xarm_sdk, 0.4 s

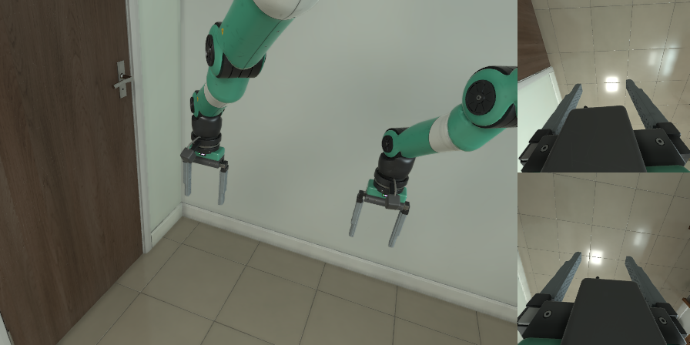R 335 26 982, 0 0 -100, 0 -100 0, 80. L 322 445 982, 0 0 -100, 0 -100 0, 80. Base. Camera -435 123 1548, 83 21 -51, 30 -95 10
right.set_servo_cartesian([334.7, 26.4, 982.1, -180.0, 0.0, 0.0])
right.set_gripper_position(850)
left.set_servo_cartesian([321.5, 445.2, 982.3, -179.9, -0.1, 0.0])
left.set_gripper_position(850)
base.move(0.0, 0.0, 0.0)

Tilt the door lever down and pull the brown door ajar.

right.set_servo_cartesian([335.0, 26.6, 982.3, -180.0, 0.0, 0.0])
left.set_servo_cartesian([321.7, 445.5, 982.6, -179.9, -0.1, 0.0])
base.move(107.7, 39.0, 2.2)
